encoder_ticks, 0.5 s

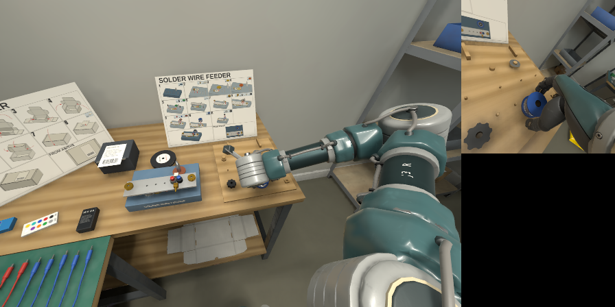R joints 100 72 -126 132 41 -99 143, 409 -351 39, 15 -8 -98, 23 -97 12, 68, tips 15 5 125, 24 88 126, 6 89 125, -10 40 66, -22 39 59. Torso joints 609. Base. Head -31 44. Camera 123 -47 554, 61 -37 -70, -52 -86 0
3190,2872,618,3545,2515,925,3680,68,15,5,125,24,88,126,6,89,125,-10,40,66,-22,39,59,609,0,0,2048,1694,2549

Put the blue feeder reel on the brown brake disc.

3189,2871,618,3544,2515,925,3681,59,15,9,124,24,84,126,6,83,125,-10,40,65,-21,39,59,609,0,0,2048,1695,2549
